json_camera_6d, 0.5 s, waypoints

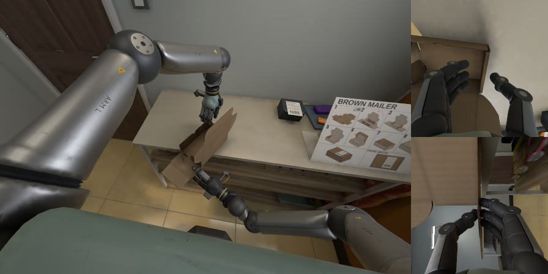R -48 155 689, -75 -54 38, 1 56 83, 0, tips 0 -8 144, 23 7 145, 0 7 145, -23 6 145. L 32 -92 743, 2 68 74, 60 -59 53, 39, tips 0 29 145, 23 -28 146, 0 -28 147, -23 -28 147. Base. Head 10 52. Camera 1443, 0 -61 -79
{"right": {"position": [-0.048, 0.155, 0.689], "rotation": [0.657, -0.627, 0.418, 0.012, 0.563, 0.827], "gripper": 0.000, "thumb": [0.000, -0.008, 0.144], "index": [0.023, 0.007, 0.145], "middle": [0.000, 0.007, 0.145], "ring": [-0.023, 0.006, 0.145]}, "left": {"position": [0.032, -0.092, 0.743], "rotation": [-0.796, -0.434, 0.421, 0.604, -0.595, 0.530], "gripper": 0.039, "thumb": [0.000, 0.029, 0.145], "index": [0.023, -0.028, 0.146], "middle": [0.000, -0.028, 0.147], "ring": [-0.023, -0.028, 0.147]}, "base": [0.000, 0.000, 0.000], "head": [0.173, 0.909]}

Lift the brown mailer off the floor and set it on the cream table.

{"right": {"position": [-0.048, 0.155, 0.689], "rotation": [0.664, -0.622, 0.416, 0.016, 0.568, 0.823], "gripper": 0.000, "thumb": [0.000, 0.008, 0.136], "index": [0.023, -0.006, 0.138], "middle": [0.000, -0.004, 0.139], "ring": [-0.023, -0.006, 0.139]}, "left": {"position": [0.050, -0.063, 0.778], "rotation": [-0.803, -0.427, 0.417, 0.596, -0.604, 0.530], "gripper": 0.021, "thumb": [0.000, 0.020, 0.144], "index": [0.023, -0.021, 0.146], "middle": [0.000, -0.019, 0.147], "ring": [-0.023, -0.020, 0.146]}, "base": [0.000, 0.000, 0.000], "head": [0.171, 0.911]}
